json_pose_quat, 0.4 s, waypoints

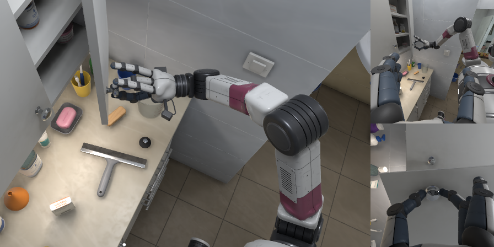R 614 -330 540, 84 54 0, 0 0 100, 27, tips 0 -23 144, 23 87 141, 0 22 146, -23 82 143. L 277 139 650, 32 -95 -7, -95 -32 0, 126, tips 0 76 145, 23 -74 147, 0 -74 147, -23 -74 147. Camera 377 73 1423, 5 -41 -91, -91 -40 13
{"right": {"position": [0.614, -0.330, 0.540], "rotation": [0.342, 0.339, 0.621, 0.619], "gripper": 0.027, "thumb": [0.000, -0.023, 0.144], "index": [0.023, 0.087, 0.141], "middle": [0.000, 0.022, 0.146], "ring": [-0.023, 0.082, 0.143]}, "left": {"position": [0.277, 0.139, 0.650], "rotation": [0.400, 0.594, -0.426, 0.552], "gripper": 0.126, "thumb": [0.000, 0.076, 0.145], "index": [0.023, -0.074, 0.147], "middle": [0.000, -0.074, 0.147], "ring": [-0.023, -0.074, 0.147]}}

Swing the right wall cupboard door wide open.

{"right": {"position": [0.549, -0.394, 0.539], "rotation": [0.323, 0.331, 0.624, 0.630], "gripper": 0.012, "thumb": [0.000, 0.001, 0.134], "index": [0.023, 0.086, 0.142], "middle": [0.000, -0.016, 0.127], "ring": [-0.023, 0.080, 0.145]}, "left": {"position": [0.277, 0.138, 0.650], "rotation": [0.399, 0.594, -0.426, 0.553]}}
